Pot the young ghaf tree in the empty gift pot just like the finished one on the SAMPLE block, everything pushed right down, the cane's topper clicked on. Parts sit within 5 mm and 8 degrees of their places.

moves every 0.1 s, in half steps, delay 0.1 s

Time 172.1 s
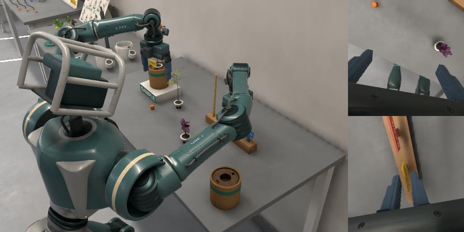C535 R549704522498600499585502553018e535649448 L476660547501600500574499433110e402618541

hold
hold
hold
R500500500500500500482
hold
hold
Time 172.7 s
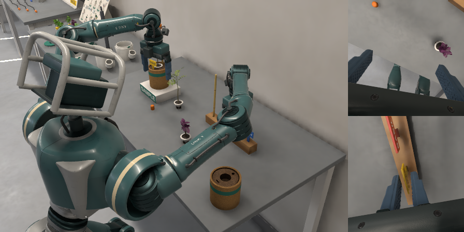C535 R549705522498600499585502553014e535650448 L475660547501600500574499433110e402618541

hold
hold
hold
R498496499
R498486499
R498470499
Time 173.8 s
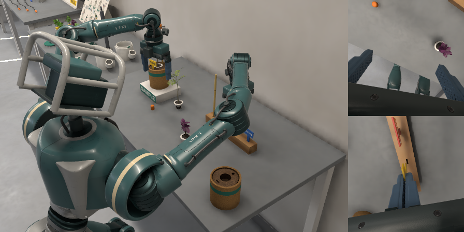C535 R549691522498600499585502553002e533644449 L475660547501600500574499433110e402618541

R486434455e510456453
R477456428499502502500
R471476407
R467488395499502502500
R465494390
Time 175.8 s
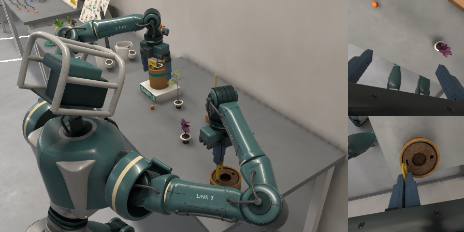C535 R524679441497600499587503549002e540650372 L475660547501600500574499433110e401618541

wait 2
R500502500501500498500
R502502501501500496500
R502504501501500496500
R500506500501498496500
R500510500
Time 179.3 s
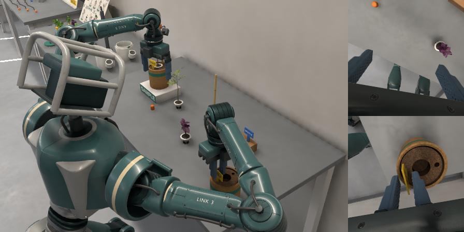C535 R524691441500600500587500550022e539654369 L475660547501600500574499433110e402618541

R500462500
R500452500
R500458500
R500472500
R501488498
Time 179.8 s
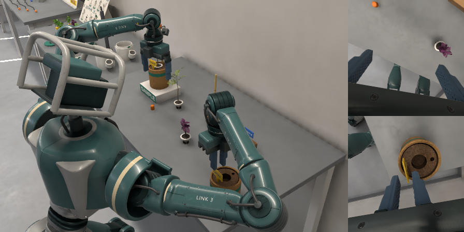C535 R524681441500600500587500550022e539651371 L475660547501600500574499433110e402618541

R500496500
hold
hold
B500500501
B501504506
B501511514
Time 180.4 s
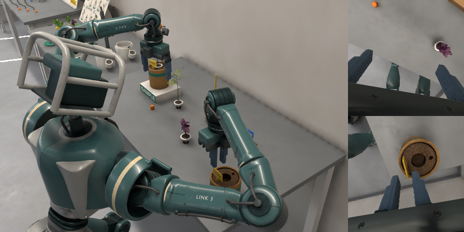C535 R524680441500600500587500550022e540650371 L475660547501600500574499433110e401618541

B502519524
B503525532
B503529538
B503532542
B503533543
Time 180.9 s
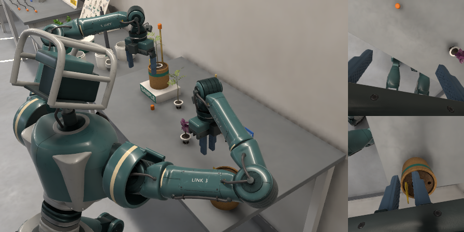C535 R516680459500600500582500558022e538650391 L458660560500600500580500440110e384618546

B503531541
B503527537
B503522530
R503500499 B502516521
B501509511
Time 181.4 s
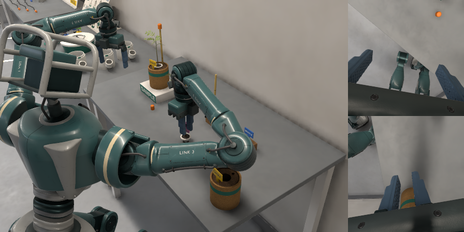C535 R500680484500600500572500569022e532650420 L428660575501600500588499453110e357618551

hold
hold
hold
hold
hold
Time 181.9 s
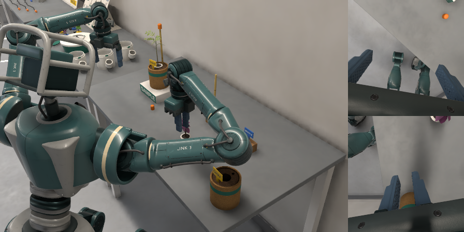C535 R498680487500600500571500570022e531650423 L424660577501600500589499454110e354618551

R495500513503508503506
R489500530509518510512
R481500555517532517500
R476500574522542521506
R473500588528550523500
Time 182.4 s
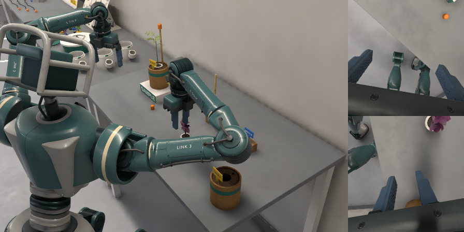C535 R495680493494600507580501560034e531650425 L424660577501600500589499454110e354618552

R473502594535554521506
R474502597538554518500
R475504599540554514504e498484523
R478506598539554510500e499480534
R480506597541554504500e498478548
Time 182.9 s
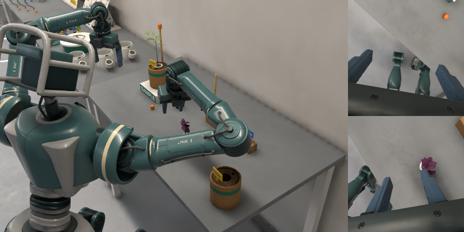C535 R488681519488590542598505517050e531647431 L424660577501600500589500454110e354618551

R483510596542554500500e493472568
R485512595542552496500e485466590
R485512595542552489500
R486514593541552485500
R489514591541552481500
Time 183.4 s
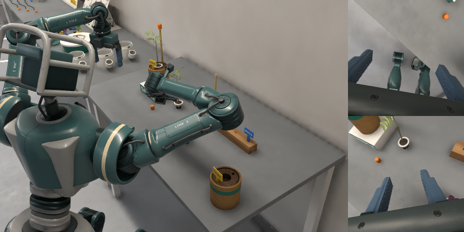C535 R484683545518568571595506470050e528639453 L424660577501600500589500454110e354618552

R489516590538552477500
R494518583533546478500e414512641
R502524573524536481500e425520605
R517530559515522486500e454528564
R526532547507510492500e480528533
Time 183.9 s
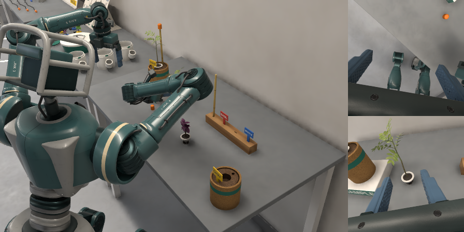C535 R481689567558539571576506435050e509640490 L424660577501600500589500454110e354618552

R525526530e496518511
R519518519
R509508510
hold
hold
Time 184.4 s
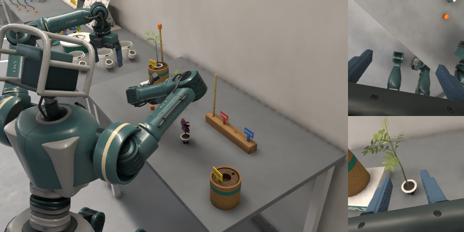C535 R486695575563534570573506432050e507645495 L424660577501600500589499454110e354618551

R501504504500500500490
R504508514500500500480
R508516524
R514520533500500500483
R520522535
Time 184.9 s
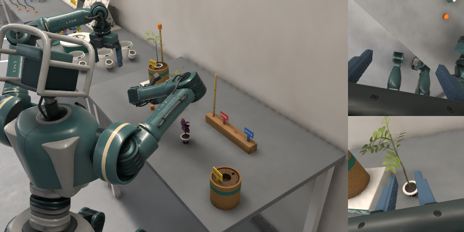C535 R488697579563534570573505432026e506646496 L424660577501600500589499454110e354618551

R523522531
R522522527
R519518524
R514512515
R508506507
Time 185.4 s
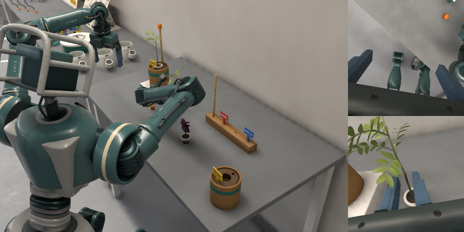C535 R493703587563534570573506432022e505651498 L424660577501600500589499454110e354618551

R505502504
hold
R500500500
hold
R500500500500500500478
hold
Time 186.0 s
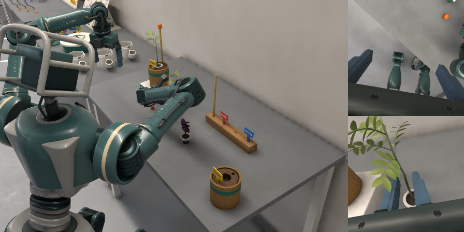C535 R494703588563534570573505432022e506652498 L424660577501600500589499454110e354618551

hold
hold
R500498500
R500490500e498490499
R500478500e499482496
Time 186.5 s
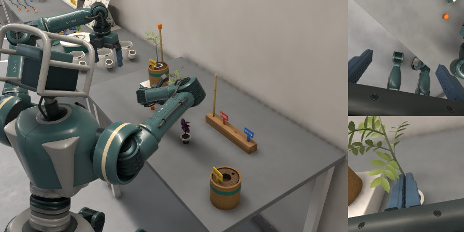C535 R494703588563534570573505432002e506652498 L424660577501600500589499454110e354618551

R498462499e501476492
R500446500e502470488
R500426500e502460484
R498416499e500456481
R498406499e499454478
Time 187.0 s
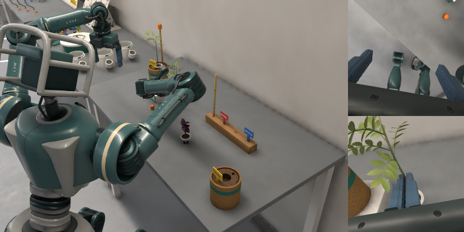C535 R494691588563534570573505432002e506645495 L424660577501600500589499454110e354618552

R500402500e497454478
R502398501e495456479
R500400500e494458481
R499398502502500501500e492460480
R500398500e487462483
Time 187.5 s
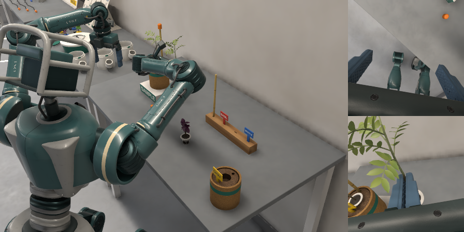C535 R494665587563535570573505432002e505633490 L424660577501600500589499454110e354618551

R500402500e486464485
R500410500e485468488
R499434502
R499456502
R500480500
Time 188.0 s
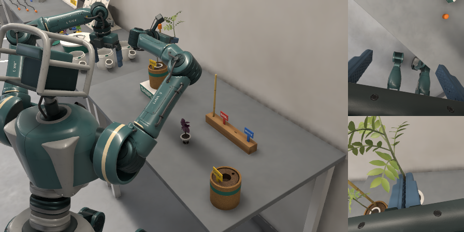C535 R494640587563534570573506432002e501624486 L424660577501600500589499454110e354618552

R501494498
hold
hold
B499499499
B496495492
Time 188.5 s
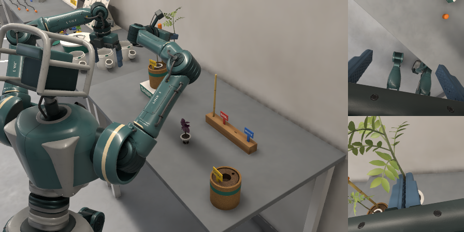C535 R494638587563534570573506432002e501623486 L424660577501600500589499454110e354618552

R500500500 B490488480
B483481467
B477475457
B474472450
B473471449
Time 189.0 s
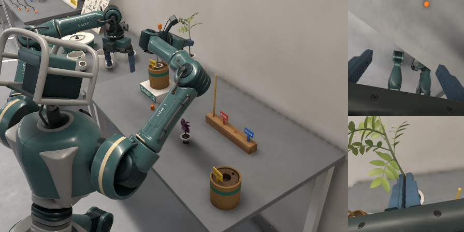C535 R512638565570534562565506424002e507623467 L441660562501600500583499445110e366618546

B474473452
B478477459
B485483470
B492491483
hold
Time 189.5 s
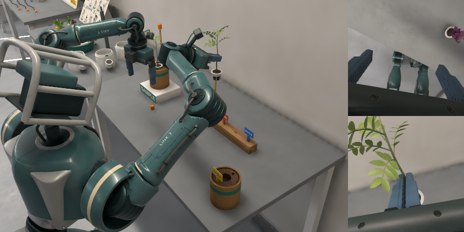C535 R533638530579534551553506415002e513623431 L462660538500600500574500433110e388618533

hold
hold
hold
hold
hold
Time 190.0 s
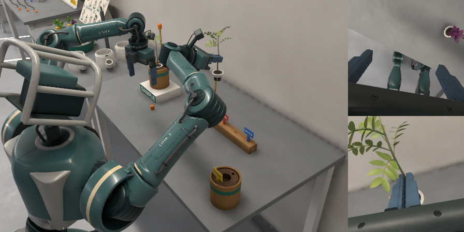C535 R533638530579534551552506415002e513623430 L462660538501600500574499433110e388618532

hold
R499502485500492500500
R499504466500484500500
R501504437500470500500
R499508415499458502500
R496512399499452502500
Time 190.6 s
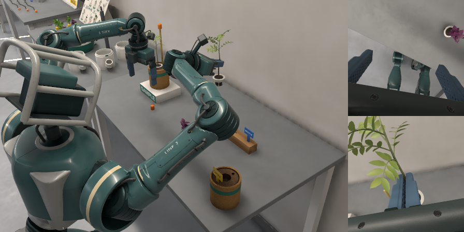C535 R533638520570534563566506425002e520624418 L462660538501600500574499433110e388618532

R493514395499450502500
R491516393499448502500e523574334
R492518391500446500500e502582339
R493522394500448500500
R493524395499450502500
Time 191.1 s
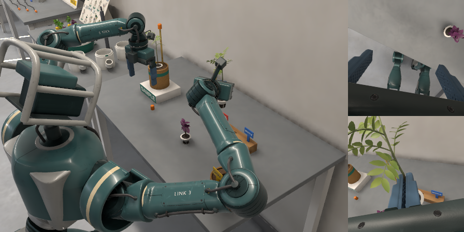C535 R532642491533534588593505463002e529642375 L462660538501600500574499433110e388618532

R492524397499450502500
R493524395500450500500
R493526394502450501500
R492528391502448501500
R493530389500448500500
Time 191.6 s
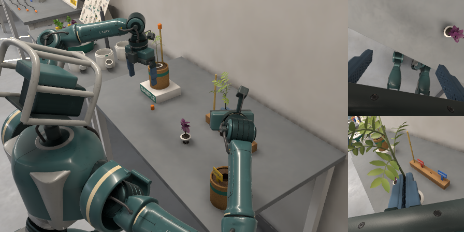C535 R530650462492534594600506506002e519665348 L462660538501600500574499433110e388618532

R494532385501448498500e466544469
R494534385502448501500
R494538385502448501500
R495540388500450500500
R497538395498454499500
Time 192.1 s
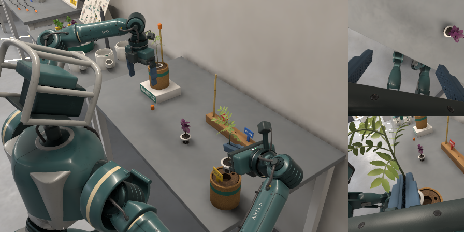C535 R529659432451534581586505550002e510676339 L462660538501600500574499433110e388618532

R499532415500462500500
R499522442500474500500
R498512470498486499500
hold
R501500498
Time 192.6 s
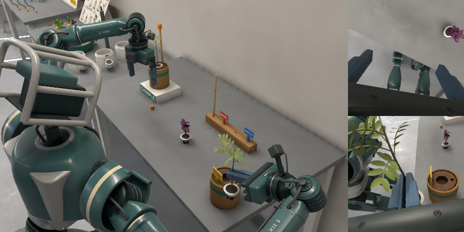C535 R528665415433534566572505570002e508677338 L462660538501600500574499433110e388618532

hold
hold
R500500513
R501500528
R501500551
R502500573
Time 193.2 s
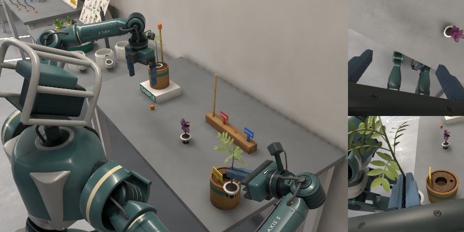C535 R528665418433535566571505570002e509675339 L462660538501600500574499433110e388618532

R502500590
R501500594
R501508585
R502518571
R503530546
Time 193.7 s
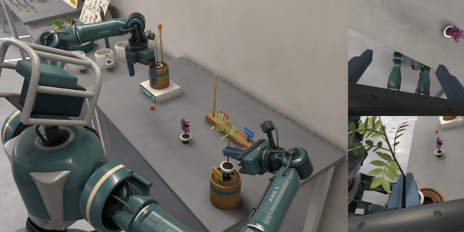C535 R528666440433535565571505570002e519667348 L462660538501600500574500433110e388618532

R500540523
R499540508
R500528500
R500516500
R500506500
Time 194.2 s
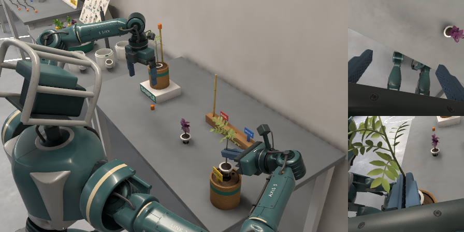C535 R528675447433534566571505570002e521666350 L462660538501600500574499433110e388618532

hold
hold
R500500500
R500502500
R498506499
R498512499
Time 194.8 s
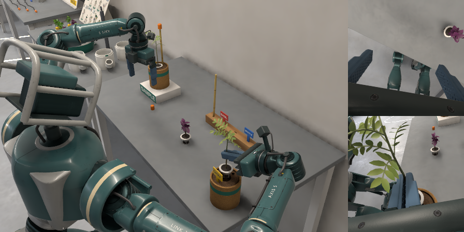C535 R528676447433534566571505570002e521666350 L462660538501600500574499433110e388618532

R498520499
R500528500
R500532500
R500530500
R500522500
